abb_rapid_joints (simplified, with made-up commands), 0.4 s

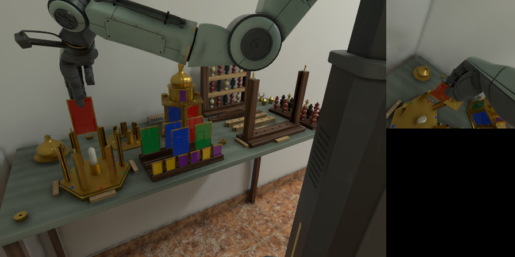R joints -98 30 77 -35 -85 57, 104 670 221, 6 5 -100, 80 60 8, 0, tips 20 47 149, 30 65 150, 8 65 150, -13 52 67. Torso joints 753. Base. Camera -457 284 423, 89 12 -43, 13 -99 -1
MoveAbsJ [-97.6,30.0,77.3,-35.4,-84.7,57.2], v10, fine, tool0;
g_MoveTo 0.0;
Set_thumb [19.5,47.1,148.7];
Set_index [30.1,65.3,149.9];
Set_middle [7.9,64.9,149.9];
Set_ring [-13.5,52.3,66.9];
Set_torso [753.4];
Set_base [0.0,0.0,0.0];

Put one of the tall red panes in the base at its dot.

MoveAbsJ [-97.6,29.1,70.3,-36.1,-78.3,61.8], v150, fine, tool0;
Set_thumb [21.5,61.1,144.1];
Set_index [28.6,57.2,146.9];
Set_middle [7.1,57.0,146.1];
Set_ring [-13.4,52.3,66.8];
Set_base [-0.1,0.0,0.0];
